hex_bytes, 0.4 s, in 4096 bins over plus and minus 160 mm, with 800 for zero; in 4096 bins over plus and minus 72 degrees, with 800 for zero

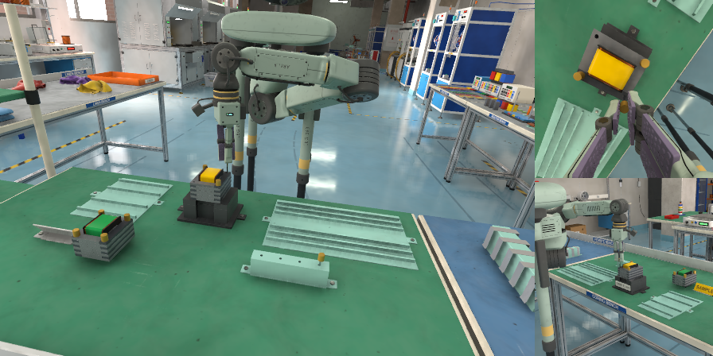R -89 306 795, 2 100 0, -30 1 95, 10. Base. Camera 466, 2 42 91, 100 -6 0

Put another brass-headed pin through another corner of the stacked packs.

803801876800800800EF8800800800
